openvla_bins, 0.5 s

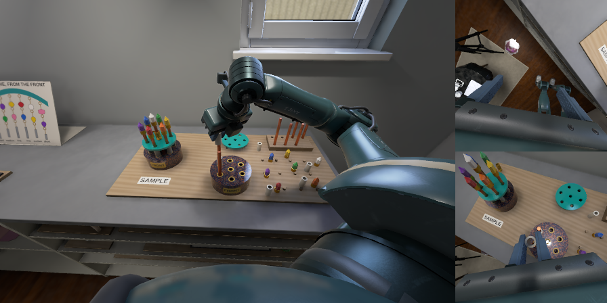R -30 -48 463, -30 36 88, 83 -36 43, 19. L -542 86 197, 0 76 65, 85 -34 40, 110. Base. Head -32 40. Camera 489, 0 -76 -65

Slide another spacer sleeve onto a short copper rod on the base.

137 148 123 128 129 129 30 128 128 128 128 128 128 255 128 128 128 128 128
